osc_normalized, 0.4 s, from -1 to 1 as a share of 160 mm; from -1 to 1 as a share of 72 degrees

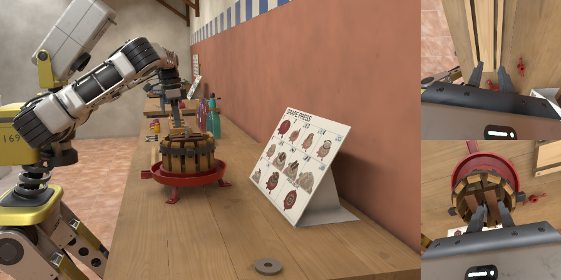R 402 100 235, 10 0 -99, 0 100 0, 33. L 379 421 232, 0 0 -100, 97 -24 0, 33. Base. Camera 344 -1137 445, 13 97 -22, 99 -14 -3

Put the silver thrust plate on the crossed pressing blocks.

[0.055, -0.470, 0.341, 0.000, 0.006, -0.001, 0.25, 0.000, 0.000, 0.000, 0.000, 0.000, 0.000, 0.40, 0.000, 0.000, 0.000]
